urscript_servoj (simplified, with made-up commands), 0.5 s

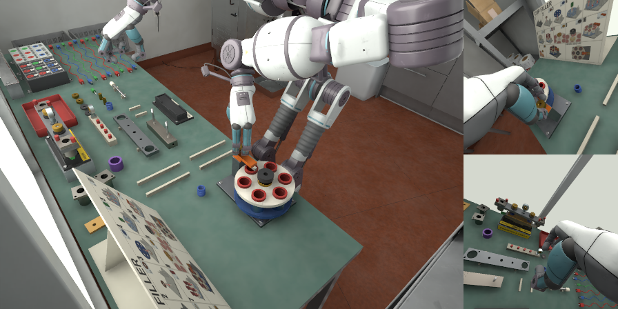R joints 119 58 -89 123 58 -86 80, 683 -221 245, 0 0 -100, 97 -26 0, 26, tips 24 26 134, 25 90 136, 9 54 93. L joints 134 46 -124 133 66 -101 147, 563 238 132, 1 5 -100, -47 -88 -5, 19, tips 22 -38 153, 34 -78 154, 9 -78 155. Torso joints 474. Base. Camera 1019 753 710, -48 -57 -67, -78 62 3
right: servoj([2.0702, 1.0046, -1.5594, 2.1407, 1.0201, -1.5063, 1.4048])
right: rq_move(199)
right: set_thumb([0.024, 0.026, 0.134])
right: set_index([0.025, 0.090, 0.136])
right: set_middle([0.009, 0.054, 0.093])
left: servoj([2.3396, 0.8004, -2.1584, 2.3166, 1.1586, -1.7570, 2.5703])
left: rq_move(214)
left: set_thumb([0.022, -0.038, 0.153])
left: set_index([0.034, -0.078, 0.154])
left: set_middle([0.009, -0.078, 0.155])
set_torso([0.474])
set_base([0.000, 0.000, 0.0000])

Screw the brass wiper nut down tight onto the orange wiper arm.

right: servoj([2.0724, 1.0044, -1.5577, 2.1412, 1.0212, -1.5087, 1.4043])
right: set_index([0.025, 0.090, 0.135])
right: set_middle([0.009, 0.055, 0.092])
left: servoj([2.4964, 1.1311, -2.3475, 2.4539, 0.7154, -1.1506, 1.6317])
left: rq_move(248)
left: set_thumb([0.022, -0.049, 0.150])
left: set_index([0.033, -0.073, 0.153])
left: set_middle([0.009, -0.073, 0.153])
set_torso([0.473])
set_base([0.000, 0.000, -0.0001])
